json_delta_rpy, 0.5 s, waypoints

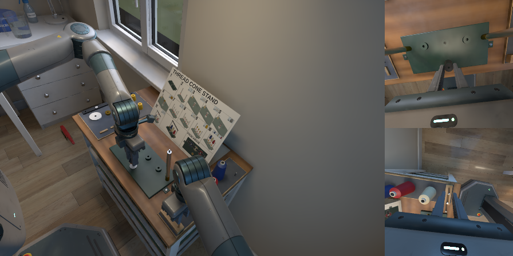R 470 -260 132, 0 1 -100, -100 -5 0, 22. L 470 51 76, 0 0 -100, 4 -100 0, 29. Base. Camera 269 -418 798, 52 46 -72, 75 -64 13

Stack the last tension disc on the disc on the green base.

{"right": {"position": {"x": 0.1, "y": -0.2, "z": -0.2}}, "left": {"position": {"x": 0.2, "y": 2.0, "z": -0.8}, "grip": 0.15}, "base": {"forward": -0.1, "left": 0.0, "turn_left": 0.0}}
